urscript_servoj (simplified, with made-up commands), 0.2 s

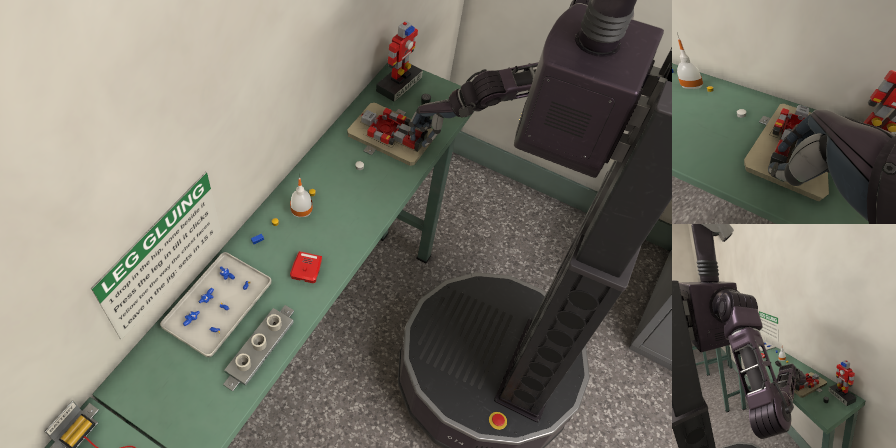R joints -14 43 -29 123 8 -42 67, 352 -115 44, 10 48 -87, 99 -11 5, 9, tips 12 24 104, 13 54 105, 6 37 62, -8 34 56, -18 33 49. Torso joints 732. Base. Camera 1 936 1228, 28 -51 -81, -88 -48 0
servoj([-0.2444, 0.7452, -0.5018, 2.1529, 0.1468, -0.7371, 1.1627])
rq_move(226)
set_thumb([0.012, 0.024, 0.104])
set_index([0.013, 0.054, 0.105])
set_middle([0.006, 0.037, 0.062])
set_ring([-0.008, 0.034, 0.056])
set_little([-0.018, 0.033, 0.049])
set_torso([0.732])
set_base([0.000, 0.000, 0.0000])

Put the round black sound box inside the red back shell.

servoj([-0.2615, 0.7623, -0.4645, 2.1971, 0.1519, -0.7734, 1.1881])
rq_move(195)
set_thumb([0.012, 0.016, 0.104])
set_index([0.013, 0.063, 0.105])
set_little([-0.017, 0.033, 0.050])
